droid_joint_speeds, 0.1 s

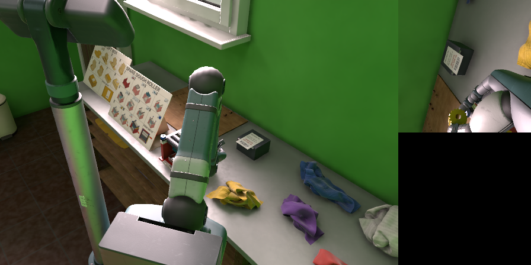R joints -3 39 137 -64 136, 589 45 1057, 88 47 9, 36 -53 -76, 13, tips 15 27 124, 15 65 125, 6 44 64. Torso joints 747. Base. Camera -466 -170 1890, 78 21 -59, 27 -96 2

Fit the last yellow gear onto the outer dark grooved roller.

[-0.07, 0.93, -0.09, -1.00, 0.74, 1.00, 0.000, 0.000, 0.000, 0.000, 0.000, 0.000, 0.000, 0.000, 0.000, 0.000, 0.000, 0.000, 0.00]
